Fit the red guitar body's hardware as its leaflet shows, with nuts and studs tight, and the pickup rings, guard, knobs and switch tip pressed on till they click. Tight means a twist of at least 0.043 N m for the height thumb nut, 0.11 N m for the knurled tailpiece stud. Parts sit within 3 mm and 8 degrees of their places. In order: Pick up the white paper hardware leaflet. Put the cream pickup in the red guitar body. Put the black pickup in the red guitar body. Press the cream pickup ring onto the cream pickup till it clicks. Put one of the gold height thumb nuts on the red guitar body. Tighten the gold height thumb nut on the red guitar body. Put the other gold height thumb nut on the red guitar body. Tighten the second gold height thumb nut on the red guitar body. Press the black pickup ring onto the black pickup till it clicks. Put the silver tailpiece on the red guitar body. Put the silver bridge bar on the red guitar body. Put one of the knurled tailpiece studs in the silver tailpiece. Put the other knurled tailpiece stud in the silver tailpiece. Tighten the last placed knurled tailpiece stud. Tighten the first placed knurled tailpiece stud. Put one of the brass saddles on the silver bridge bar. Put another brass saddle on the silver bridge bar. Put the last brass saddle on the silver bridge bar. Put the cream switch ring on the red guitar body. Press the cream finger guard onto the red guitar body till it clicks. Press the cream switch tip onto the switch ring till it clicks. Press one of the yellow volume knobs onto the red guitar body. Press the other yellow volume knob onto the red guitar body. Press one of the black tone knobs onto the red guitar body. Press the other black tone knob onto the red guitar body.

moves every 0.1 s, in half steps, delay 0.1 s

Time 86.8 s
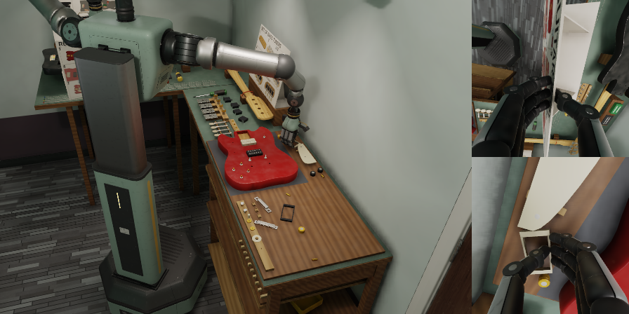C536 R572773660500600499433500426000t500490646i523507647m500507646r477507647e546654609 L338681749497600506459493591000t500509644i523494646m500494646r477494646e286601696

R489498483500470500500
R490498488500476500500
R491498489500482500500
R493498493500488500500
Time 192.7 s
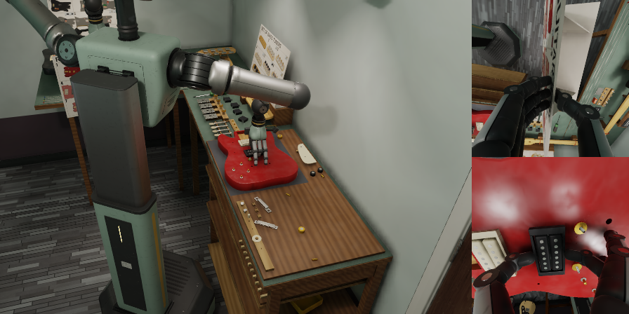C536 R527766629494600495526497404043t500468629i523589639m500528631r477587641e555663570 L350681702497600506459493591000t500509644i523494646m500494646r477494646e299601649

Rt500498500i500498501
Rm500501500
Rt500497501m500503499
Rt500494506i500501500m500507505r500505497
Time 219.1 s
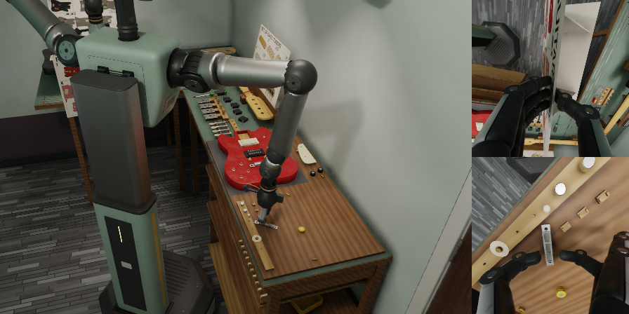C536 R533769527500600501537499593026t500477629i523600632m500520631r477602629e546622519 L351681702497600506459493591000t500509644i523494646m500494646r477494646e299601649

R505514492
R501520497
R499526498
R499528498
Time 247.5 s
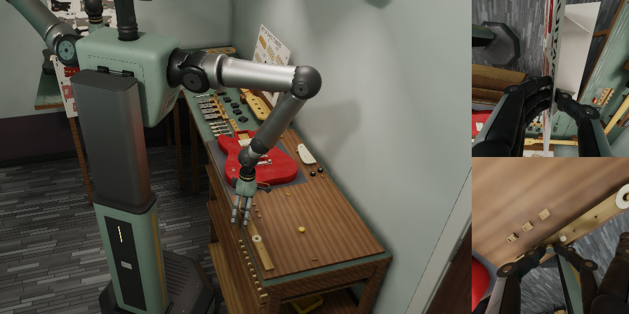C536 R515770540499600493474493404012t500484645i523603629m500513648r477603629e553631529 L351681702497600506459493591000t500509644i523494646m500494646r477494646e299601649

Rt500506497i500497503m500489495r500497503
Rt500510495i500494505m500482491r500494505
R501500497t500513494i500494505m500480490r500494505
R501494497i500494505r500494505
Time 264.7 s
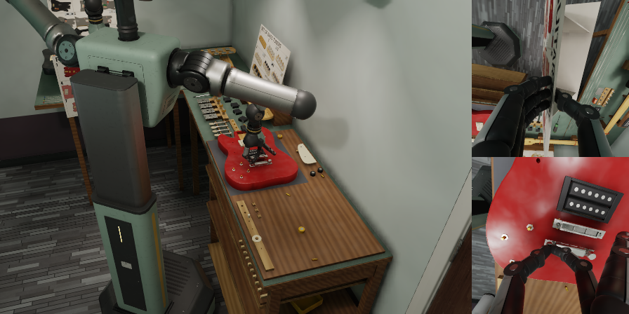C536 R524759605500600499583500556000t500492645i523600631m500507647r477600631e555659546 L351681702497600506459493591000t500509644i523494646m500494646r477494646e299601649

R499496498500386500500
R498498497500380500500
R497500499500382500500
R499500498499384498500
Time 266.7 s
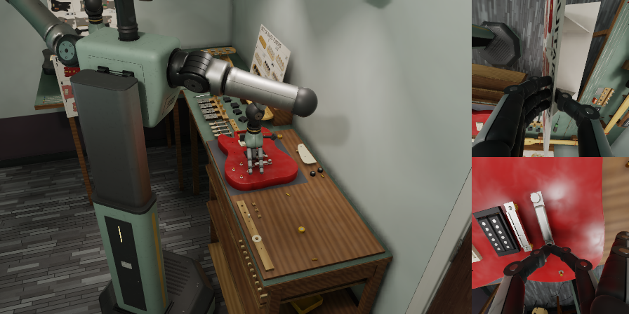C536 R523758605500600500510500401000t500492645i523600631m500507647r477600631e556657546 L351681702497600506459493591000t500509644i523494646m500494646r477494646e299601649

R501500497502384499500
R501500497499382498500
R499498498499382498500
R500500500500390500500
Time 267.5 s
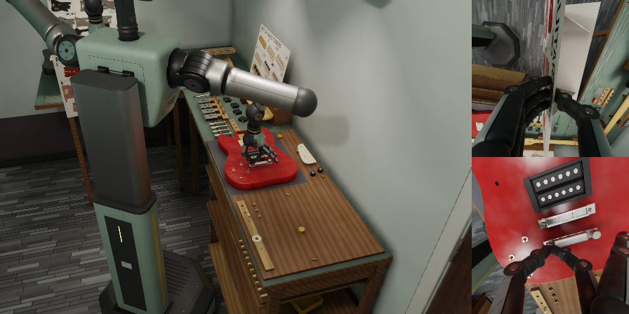C536 R524759605500600500600500504000t500492645i523600631m500507647r477600631e556657546 L351681702497600506459493591000t500509644i523494646m500494646r477494646e299601649

R499504496500618500500m500495499
R499504496501620502500
R499504496501622502500
R498504497500618500500
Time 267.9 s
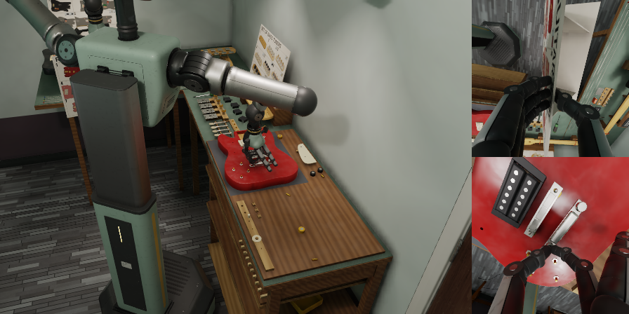C536 R524759605500600500581500442000t500493645i523600631m500507647r477600631e556656546 L350681702497600506459493591000t500509644i523494646m500494646r477494646e299601649

R498504497500620500500
R497504499500622500500
R497504499500620500500
R497504499500622500500
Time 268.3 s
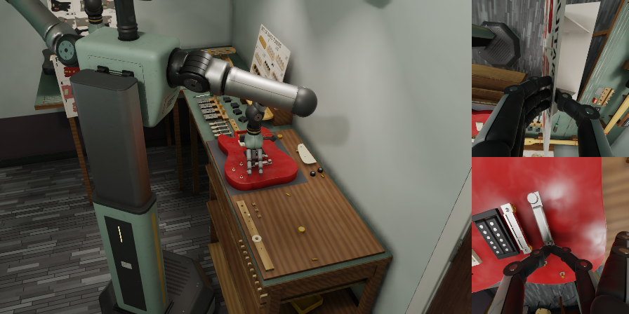C536 R523760605500600500496500400000t500492645i523600631m500507647r477600631e556657546 L350681702497600506459493591000t500509644i523494646m500494646r477494646e299601649

R499504498501620502500
R500504500503620501500
R500504500500618500500
R500504500500620500500
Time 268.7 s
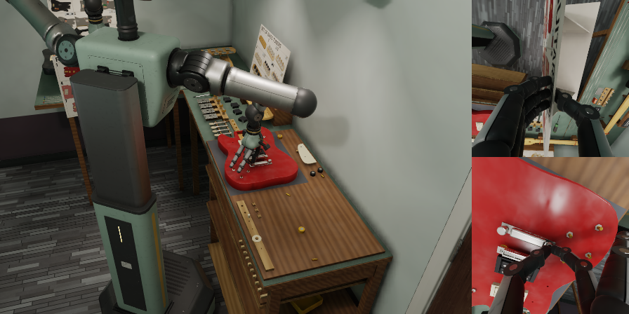C536 R523760605500600500420500441000t500492645i523600631m500507647r477600631e556657546 L350681702497600506459493591000t500509644i523494646m500494646r477494646e299601649

R500504500500622500500
R500504500500620500500
R503504501501620502500
R502504499503622501500
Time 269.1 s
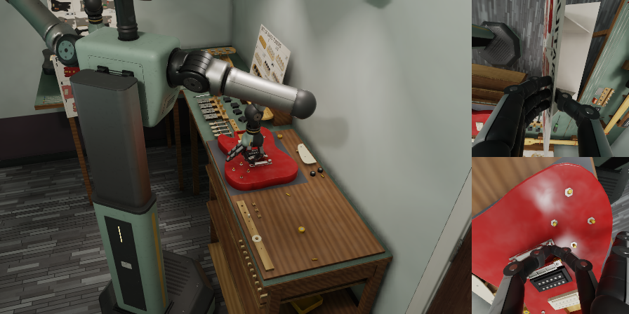C536 R523760605500600499403500524000t500492645i523600631m500507647r477600631e556659546 L350681702497600506459493591000t500509644i523494646m500494646r477494646e299601649

R502504499502620499500
R503504498500620500500
R503504498501622502500
R503504498501622502500e501498502
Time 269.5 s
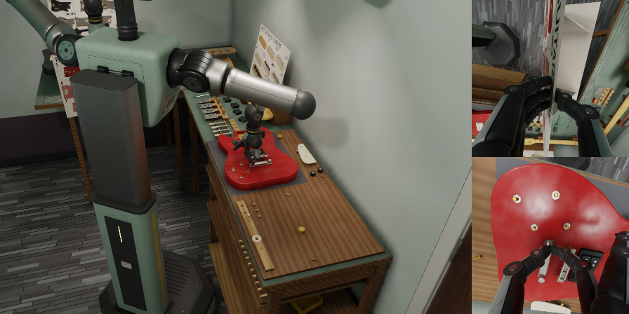C536 R523760605500600500447500585000t500492645i523600631m500506647r477600631e555659546 L350681702497600506459493591000t500509644i523494646m500494646r477494646e299601649

R503504498500622500500
R502504496500620500500
R502504496500620500500
R502504496500614500500
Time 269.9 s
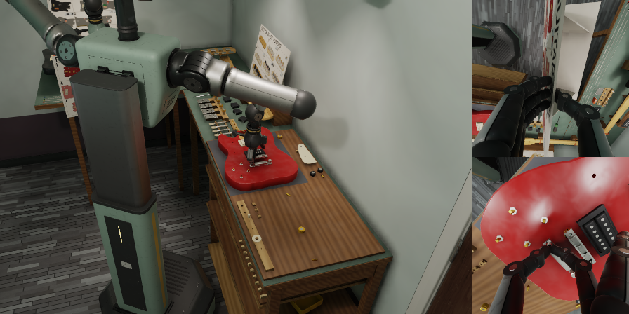C536 R523760606500600500543500590000t500492645i523600631m500506647r477600631e555659546 L350681702497600506459493591000t500509644i523494646m500494646r477494646e299601649

R501504494500572500500
R499504496500526500500
hold
hold
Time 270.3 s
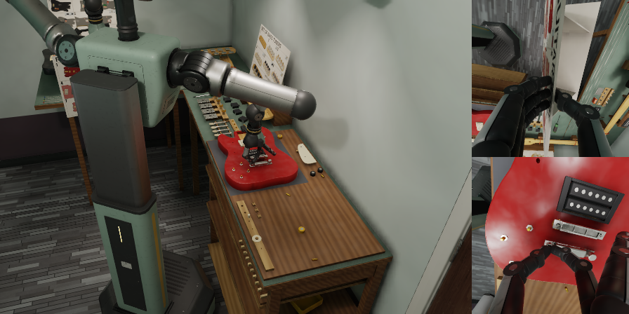C536 R524760605500600500583500555000t500492645i523600631m500507647r477600631e555659546 L350681702497600506459493591000t500509644i523494646m500494646r477494646e299601649

R501498497
R501492497500494500500
R501492497502452499500
R499494498502406499500
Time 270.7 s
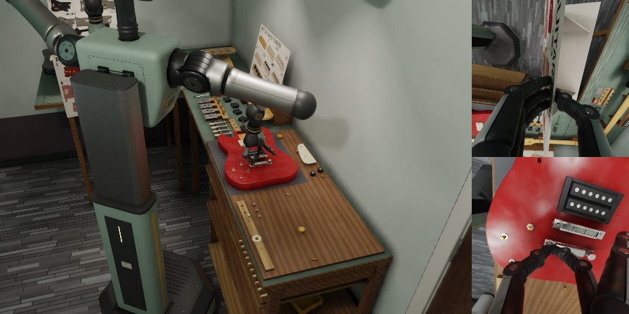C536 R524759605500600500579500561000t500492645i523600631m500506647r477600631e555659546 L351681702497600506459493591000t500509644i523494646m500494646r477494646e299601649

R496496498500386500500
R497498499500382500500
R499500498499382498500 Lm500514493
R499500498499380498500
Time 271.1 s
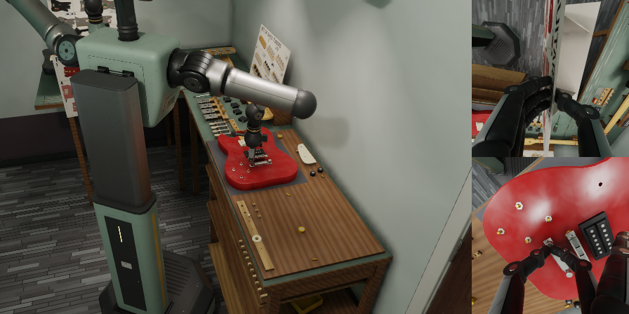C536 R523758605500600500509500600000t500492645i523600631m500506647r477600631e556658546 L351681702497600506459493591000t500509644i523494646m500494646r477494646e299601649

R498498497500380500500
R498498497500380500500
R498498497499380498500
R498500497499382498500
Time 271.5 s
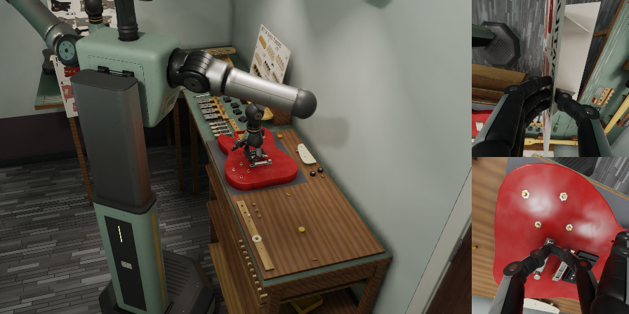C536 R523758605500600500428500569000t500492645i523600631m500506647r477600631e556658546 L351681702497600506459493591000t500509644i523494646m500494646r477494646e299601649

R501500497500382500500
R501500497500380500500
R501498497500382500500e502494503
R499498496500382500500
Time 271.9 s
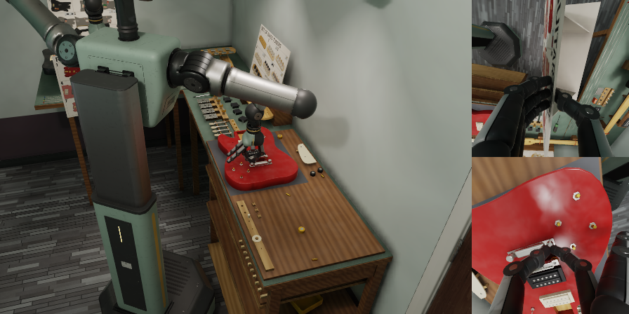C536 R523759605500600500401500488000t500492645i523600631m500506647r477600631e556658546 L351681702497600506459493591000t500509644i523494646m500494646r477494646e299601649

R499498496499380498500
R499500496499382498500
R501500497500382500500
R501500497500384500500
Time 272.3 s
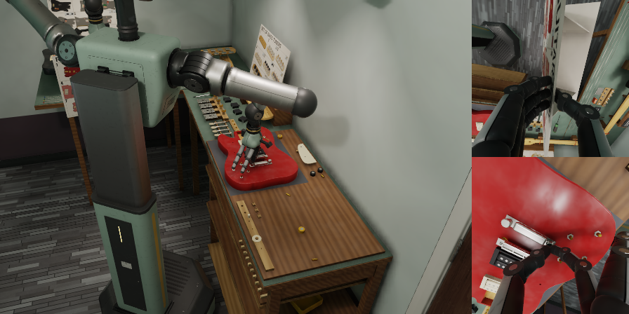C536 R523758605500600500447500415000t500492645i523600631m500506647r477600631e556657546 L351681702497600506459493591000t500509644i523494646m500494646r477494646e299601649

R502498499500382500500
R502498499500382500500
R502500499500380500500
R502500499500384500500
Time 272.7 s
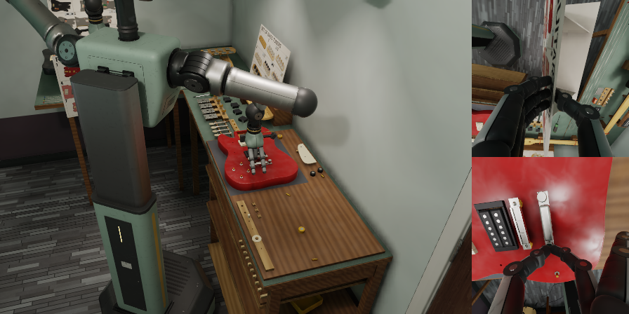C536 R523758605500600500522500402000t500492645i523600631m500506647r477600631e556657546 L351681702497600506459493591000t500509644i523494646m500494646r477494646e299601649

R500498500500382500500
R499498498500384500500
R499498498500384500500
R499500498500390500500
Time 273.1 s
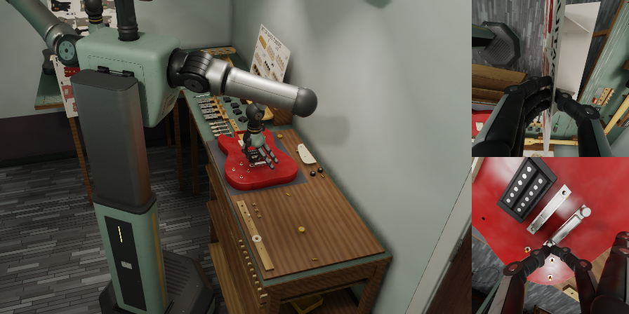C536 R524758605500600500593500464000t500492645i523600631m500506647r477600631e556657546 L351681702497600506459493591000t500509644i523494646m500494646r477494646e299601649

R499506498500432500500
R499512498500482500500
R501510497500544500500
R498504497502594499500
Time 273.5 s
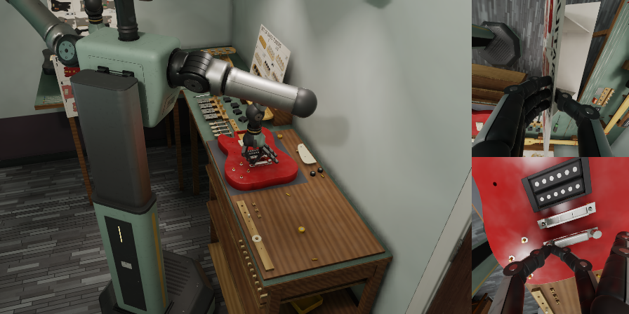C536 R524760605500600500600500499000t500492645i523600631m500506647r477600631e556658547 L351681702497600506459493591000t500509644i523494646m500494646r477494646e299601649

R498504497502616499500e503498501
R498504497501618502500
R498504497501622502500
R498504497501620502500
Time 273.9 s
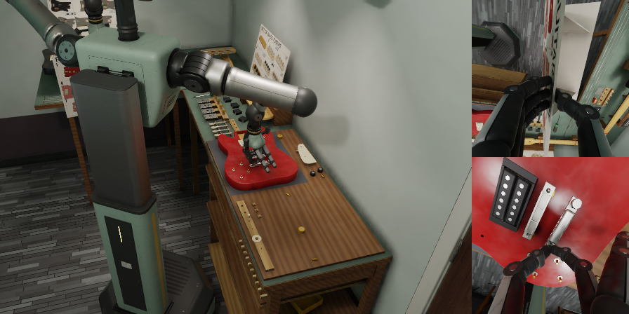C536 R524760605500600500567500426000t500492645i523600631m500507647r477600631e556657546 L350681702497600506459493591000t500509644i523494646m500494646r477494646e299601649

R498504497500622500500
R496504498500622500500
R497504499501622502500
R497504499501620502500
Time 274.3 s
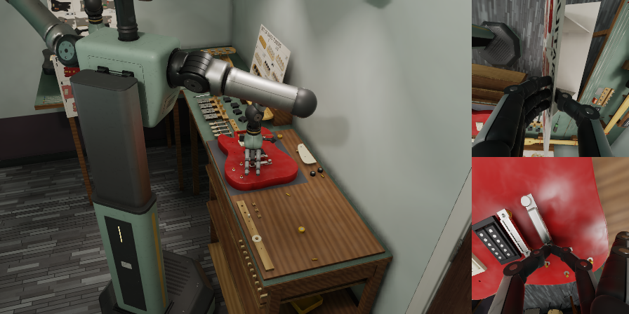C536 R523760604500600500484500401000t500492645i523600631m500507647r477600631e556657546 L350681702497600506459493591000t500509644i523494646m500494646r477494646e299601649

R497504499500620500500
R498504501500622500500
R500504500501622502500
R500504500503622501500
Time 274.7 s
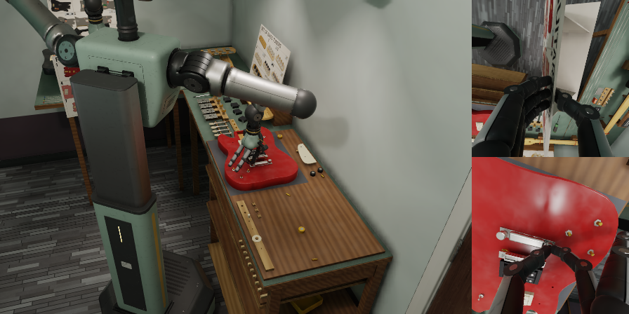C536 R523760605500600500413500450000t500492645i523600631m500506647r477600631e556658546 L350681702497600506459493591000t500509644i523494646m500494646r477494646e299601649

R500504500500620500500
R501504502500620500500
R503504501500620500500
R503504501500620500500
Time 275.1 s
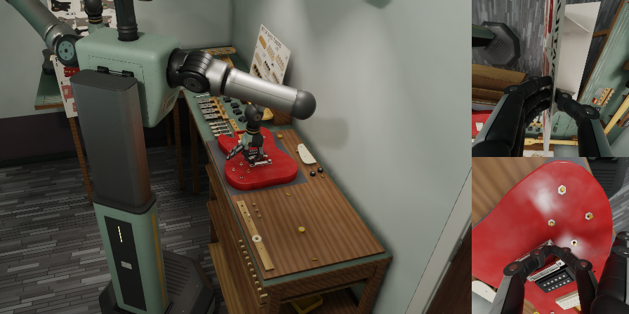C536 R523760605500600500407500536000t500492645i523600631m500506647r477600631e555659546 L350681702497600506459493591000t500509644i523494646m500494646r477494646e299601649

R502504499503620501500
R503504498503622501500
R503504498500620500500e502498506
R502504496500620500500
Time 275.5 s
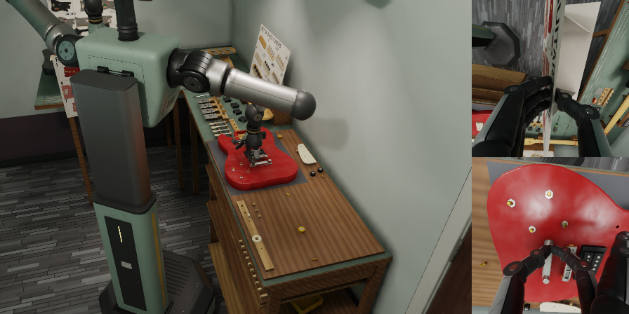C536 R523760606500600500468500595000t500492645i523600631m500506647r477600631e555659546 L350681702497600506459493591000t500509644i523494646m500494646r477494646e299601649

R502504496500620500500
R502504496501620502500
R502504496501622502500
R501504497500610500500
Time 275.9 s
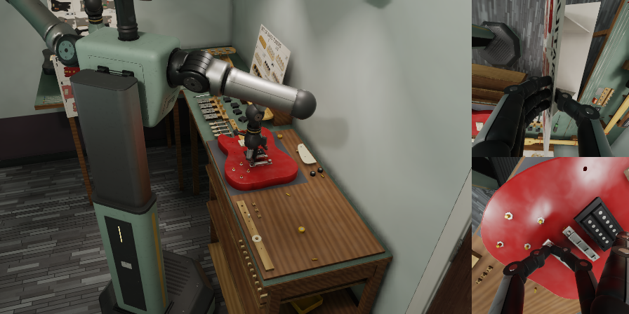C536 R523760606500600500544500590000t500492645i523600631m500506647r477600631e555659546 L350681702497600506459493591000t500509644i523494646m500494646r477494646e299601649

R499504496500570500500
R501504494500528500500
R501504494500506500500
hold
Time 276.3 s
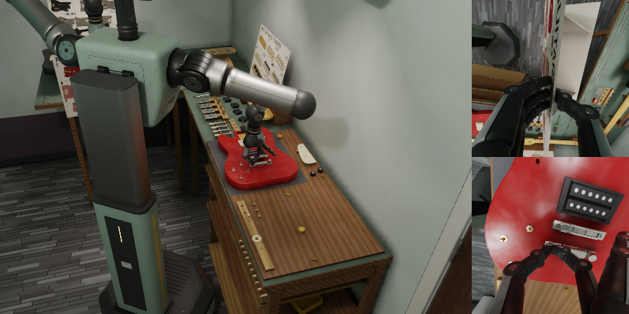C536 R523760606500600500583500555000t500492645i523600631m500506647r477600631e555659546 L350681702497600506459493591000t500509644i523494646m500494646r477494646e299601649

R499502496
R501498494
R502492496500494500500
R501492497500452500500
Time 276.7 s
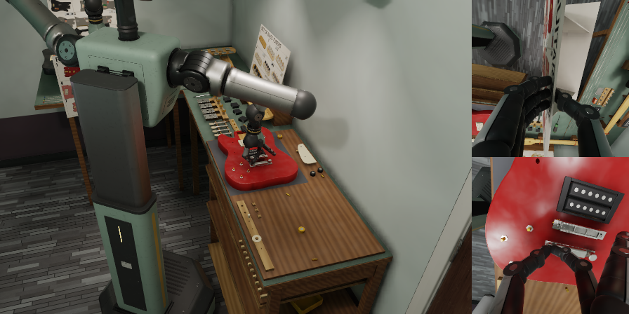C536 R524760605500600500583500556000t500492645i523600631m500507648r477600631e555659546 L351681702497600506459493591000t500509644i523494646m500494646r477494646e299601649

R497494499500408500500
R497496499499386498500
R499498498499380498500
R499500498500382500500
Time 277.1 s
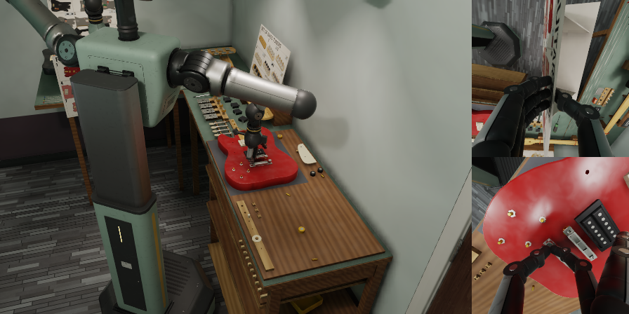C536 R523759605500600500531500595000t500492645i523600631m500506647r477600631e556659546 L351681702497600506459493591000t500509644i523494646m500494646r477494646e299601649

R498500497500380500500
R498498497500382500500
R498498497500384500500
R499498498500382500500
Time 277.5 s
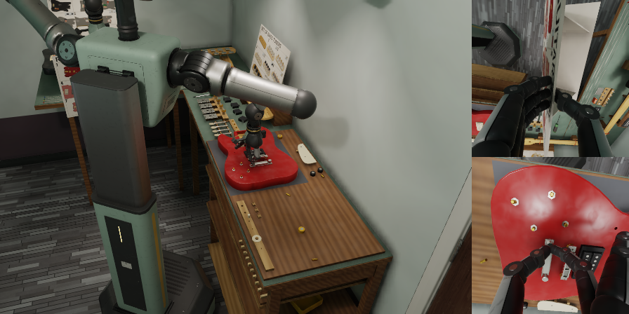C536 R523759605500600500446500584000t500492645i523600631m500506647r477600631e556658546 L351681702497600506459493591000t500509644i523494646m500494646r477494646e299601649

R501500497499380498500
R499500496499382498500
R498500497500382500500
R501498497500382500500
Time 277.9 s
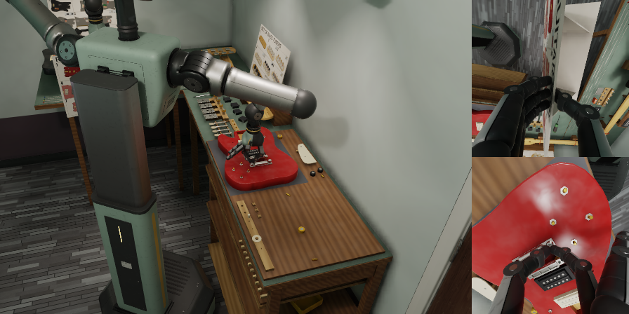C536 R523759605500600500401500511000t500492645i523600631m500506647r477600631e556658546 L351681702497600506459493591000t500509644i523494646m500494646r477494646e299601649

R501498497500382500500
R499500496500384500500
R499500496500380500500
R501498497500382500500
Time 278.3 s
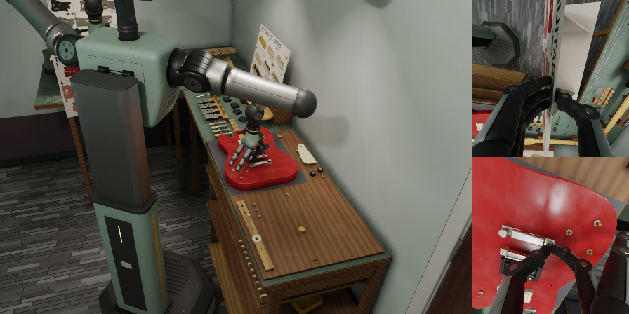C536 R523759605500600500429500430000t500492645i523600631m500506647r477600631e556658546 L351681702497600506459493591000t500509644i523494646m500494646r477494646e299601649

R501498497500382500500
R501500497500384500500
R501500497502384499500
R502498499502382499500
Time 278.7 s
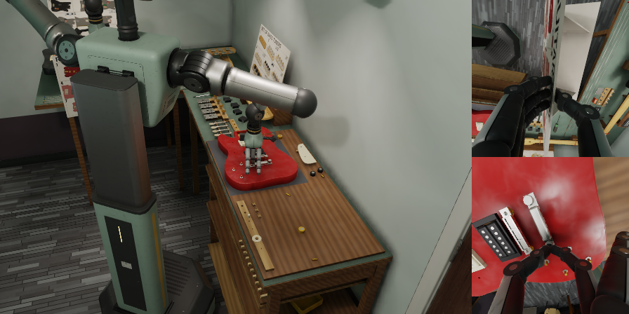C536 R523759605500600500509500400000t500492645i523600631m500506647r477600631e556657546 L351681702497600506459493591000t500509644i523494646m500494646r477494646e299601649

R502498499499382498500
R502500499499380498500
R500500500500380500500
R500498500500380500500e502496506
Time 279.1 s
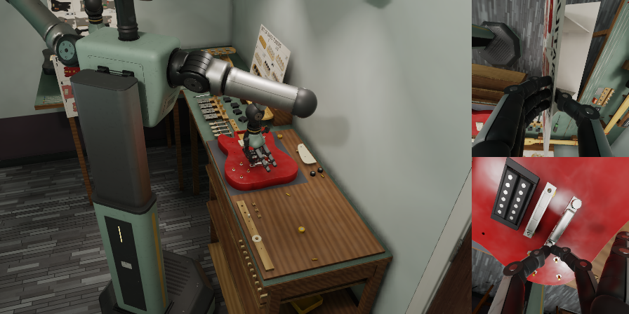C536 R524759605500600500583500444000t500492645i523600631m500506647r477600631e556657546 L351681702497600506459493591000t500509644i523494646m500494646r477494646e299601649

R500500500500390500500
R499506498500430500500
R498512497500484500500
R498508497500544500500
